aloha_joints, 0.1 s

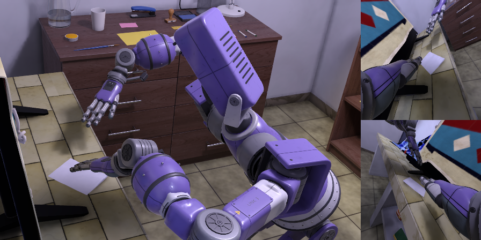R joints 96 119 -70 115 149 -48 -70, 370 -408 874, 18 17 -97, 71 66 24, 28, tips 56 104 75, 27 144 96, 4 150 106, -18 145 98. L joints 132 32 -85 117 -102 58 -157, 482 -53 891, 11 -3 -99, -42 91 -7, 30, tips 55 -104 75, 26 -144 97, 5 -153 102, -18 -145 97. Torso joints 253. Camera 781 931 1766, -39 -76 -53, -91 41 9
[2.311, 0.565, -1.487, 2.034, -1.784, 1.013, -2.743, 0.31, 0.055, -0.104, 0.075, 0.026, -0.144, 0.097, 0.005, -0.153, 0.102, -0.018, -0.145, 0.097, 1.678, 2.081, -1.221, 2.009, 2.592, -0.842, -1.215, 0.29, 0.056, 0.104, 0.075, 0.027, 0.144, 0.096, 0.004, 0.150, 0.106, -0.018, 0.145, 0.098, 0.253]

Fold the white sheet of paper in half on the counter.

done
